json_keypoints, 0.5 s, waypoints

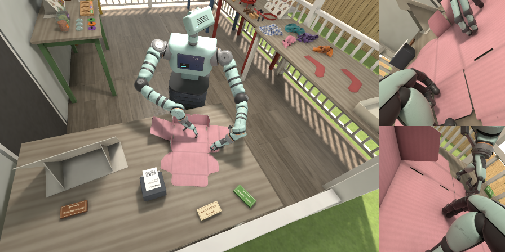R 526 67 813, 1 2 -100, 40 92 2, 81, tips 13 -11 102, 17 90 104, 4 90 105. L 620 249 803, 5 -10 -99, -48 87 -11, 28, tips 13 -11 91, 13 -67 91, 5 -36 62. Base. Camera 1263 75 1839, -61 -2 -79, -12 99 7
{"right": {"points": [523.8, 64.9, 933.4, 505.5, 20.6, 812.4, 545.6, 112.9, 814.5], "thumb": [12.7, -10.9, 102.2], "index": [17.5, 89.6, 103.7], "middle": [3.5, 89.6, 105.3]}, "left": {"points": [614.2, 260.9, 922.2, 608.9, 270.5, 800.2, 631.9, 228.2, 805.6], "thumb": [12.6, -10.8, 90.5], "index": [13.0, -67.4, 91.3], "middle": [5.1, -36.3, 62.2]}, "base": [0.0, 0.0, 0.000]}

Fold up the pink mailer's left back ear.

{"right": {"points": [526.3, 68.0, 923.7, 505.3, 19.8, 804.7, 545.5, 112.1, 802.8], "thumb": [12.8, -11.0, 103.4], "index": [17.4, 89.6, 103.7], "middle": [2.6, 93.6, 106.0]}, "left": {"points": [615.1, 264.3, 915.9, 609.7, 273.6, 794.0, 632.7, 231.4, 799.3], "thumb": [12.9, -10.8, 90.9], "index": [13.2, -67.7, 91.3], "middle": [5.4, -37.2, 62.7]}}
